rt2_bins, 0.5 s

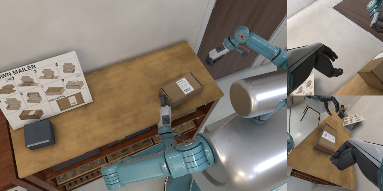R 509 -191 932, 0 0 -100, 19 98 0, 0, tips 11 42 119, 19 45 123, 4 48 124. L 407 162 940, 87 -25 -42, -41 12 -91, 40, tips 15 -19 124, 21 -74 125, 4 -74 125. Base. Camera -52 506 1964, 45 -23 -87, -41 -91 3

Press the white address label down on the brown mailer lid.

0 128 128 128 128 128 128 255 127 120 130 129 134 130 127 131 129 127 128 129 128 128 128 149 128 128 128 128 128 128 128 128 128 128 128 128
